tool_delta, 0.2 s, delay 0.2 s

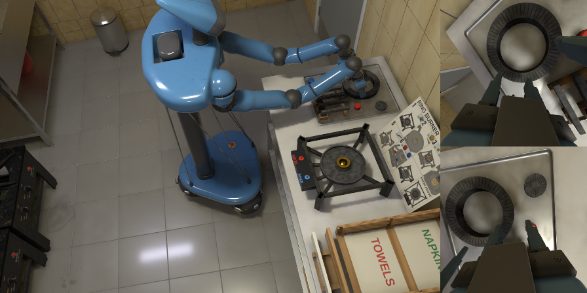R 522 1632 1346, 31 95 7, 18 1 -98, 50. L 485 1621 1483, 28 96 6, -57 21 -80, 50. Base. Camera 1716, -10 83 54, 99 12 0

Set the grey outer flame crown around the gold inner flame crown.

R506498504500502499500 L501490506502502486500 B500500500
